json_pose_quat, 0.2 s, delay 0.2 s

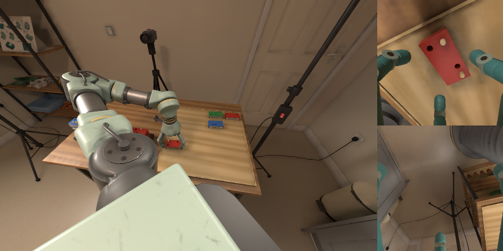R 312 -247 295, 0 0 -100, 0 100 0, 142, tips 0 -82 147, 71 41 147, -71 41 147. L 232 437 62, 0 0 -100, 61 79 0, 86, tips 0 51 147, 44 -25 147, -44 -26 146. Base. Head 55 45. Camera 70 68 575, 40 58 -71, 82 -57 0
{"right": {"position": [0.312, -0.247, 0.295], "rotation": [0.001, 0.000, -1.000, 0.000], "gripper": 0.142, "thumb": [0.000, -0.082, 0.147], "index": [0.071, 0.041, 0.147], "middle": [-0.071, 0.041, 0.147]}, "left": {"position": [0.232, 0.437, 0.062], "rotation": [0.001, 0.325, 0.946, 0.000], "gripper": 0.086, "thumb": [0.000, 0.051, 0.147], "index": [0.044, -0.025, 0.147], "middle": [-0.044, -0.026, 0.146]}, "base": [0.000, 0.000, 0.000], "head": [0.960, 0.785]}

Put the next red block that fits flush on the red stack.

{"left": {"position": [0.233, 0.437, 0.029], "rotation": [0.001, 0.320, 0.947, 0.000], "gripper": 0.077, "thumb": [0.000, 0.047, 0.147], "index": [0.040, -0.023, 0.147], "middle": [-0.040, -0.023, 0.146]}}
